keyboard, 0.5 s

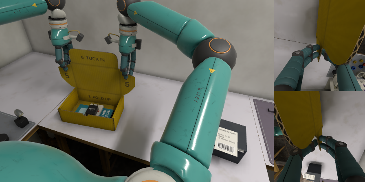R -29 355 553, -3 100 -9, 27 10 96, 1, tips 0 -10 146, 12 7 148, -12 9 147. L -268 358 604, -1 99 -10, -14 -10 -99, 1, tips 0 11 146, 12 -7 148, -12 -8 148. Base. Camera 537, 1 62 78, 100 -2 0

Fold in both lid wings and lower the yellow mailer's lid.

R> d10 w10 e23 j1 x1 thumb 0 17 -11 index 0 -15 -8 middle 0 -13 -8 L> d14 w9 q24 l1 x1 thumb 0 -17 -11 index 0 13 -7 middle 0 13 -7
